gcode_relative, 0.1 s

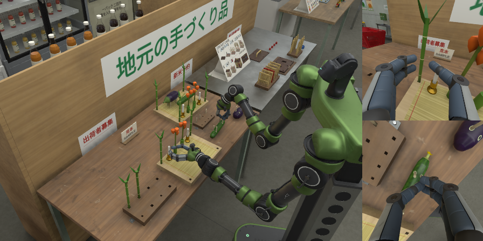R 412 -570 89, -7 -15 -99, -96 -27 11, 0, tips 0 -4 145, 12 3 145, -12 4 146. L 669 -144 152, 99 -11 -6, -11 -99 2, 24, tips 0 21 146, 12 -20 146, -12 -20 147. Base. Camera 466 1050 1372, 10 -76 -64, -99 -16 3

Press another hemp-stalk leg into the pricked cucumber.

T1 G91 G1 X-0.6 Y0.9 Z-3.9
T2 G91 G1 X0.0 Y0.0 Z0.0 A0.0 B0.0 C0.0 S24.5
